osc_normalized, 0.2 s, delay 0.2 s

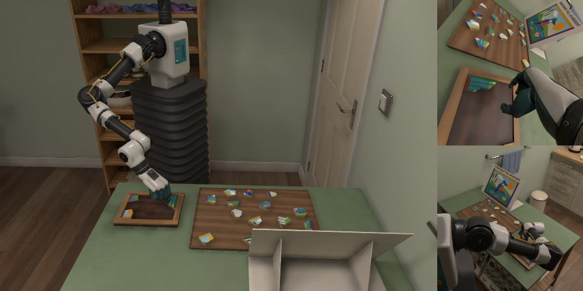R 360 -525 78, -3 0 -100, 99 17 -3, 27, tips 15 18 124, 15 76 125, 6 44 74, -10 41 66, -21 39 59. Base. Camera 1147 -1274 898, -49 73 -48, 83 56 -1

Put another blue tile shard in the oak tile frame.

[0.168, 0.160, 0.001, -0.008, -0.008, -0.218, 0.44, 0.000, 0.000, 0.000, 0.000, 0.000, 0.000, 0.000, 0.000, 0.000, 0.000, 0.000, 0.000, 0.000, 0.000, 0.000, 0.000, 0.000, 0.000]
